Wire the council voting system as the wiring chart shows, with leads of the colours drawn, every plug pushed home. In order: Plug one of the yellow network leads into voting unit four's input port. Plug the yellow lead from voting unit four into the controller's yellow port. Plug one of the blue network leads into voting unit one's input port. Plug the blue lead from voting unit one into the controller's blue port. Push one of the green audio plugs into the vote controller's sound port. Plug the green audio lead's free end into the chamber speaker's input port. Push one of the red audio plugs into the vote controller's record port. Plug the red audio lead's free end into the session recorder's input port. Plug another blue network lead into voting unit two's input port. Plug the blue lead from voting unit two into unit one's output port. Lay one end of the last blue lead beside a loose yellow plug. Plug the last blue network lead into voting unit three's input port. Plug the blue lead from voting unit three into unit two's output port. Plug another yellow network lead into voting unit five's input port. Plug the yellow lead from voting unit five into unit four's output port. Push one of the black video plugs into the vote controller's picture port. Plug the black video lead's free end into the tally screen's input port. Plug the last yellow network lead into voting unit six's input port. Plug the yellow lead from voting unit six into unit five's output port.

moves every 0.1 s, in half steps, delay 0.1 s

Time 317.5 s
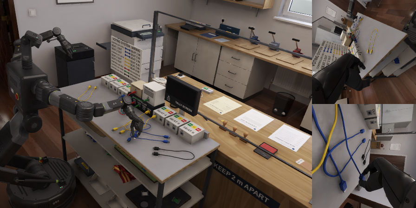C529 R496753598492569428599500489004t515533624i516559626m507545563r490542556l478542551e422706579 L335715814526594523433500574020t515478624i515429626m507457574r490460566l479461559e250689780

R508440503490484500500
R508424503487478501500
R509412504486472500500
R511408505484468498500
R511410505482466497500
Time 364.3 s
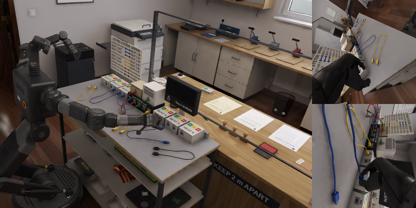C529 R530749617565569532456500590002t515534624i518557626m506545563r490542556l478542551e441701553 L355715791525594523433500574020t515478624i515429626m507457574r490460566l479461559e270690756

R425496523500462500500
R428498522502462501500
R430500522502462501500
R432500520500462500500
R432500520499462502500
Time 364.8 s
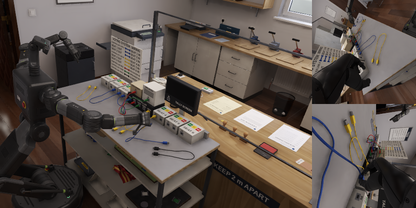C529 R509748624550569553427500568002t516534624i518557626m506545563r490543556l478542551e438702549 L355715791525594523433500574020t515478624i515429626m507457574r490460566l479461559e270690756

R432500520499462502500
R433500521500462503500
R436502521500462500500
R436500521500462500500e507494507
R435500522500462500500e506494509
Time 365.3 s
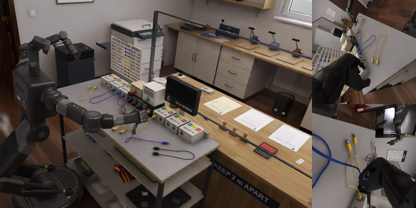C529 R493749629531569565410501543002t516534624i518557626m506545563r490543556l478542551e439702549 L355715791525594523433500574020t515478624i515429626m507457574r490460566l479461559e270689756

R432500523500462500500e509496511
R429502523499462502500e509498511
R430502522499462502500
R429502523500462500500t505523491
R428506525500462500500
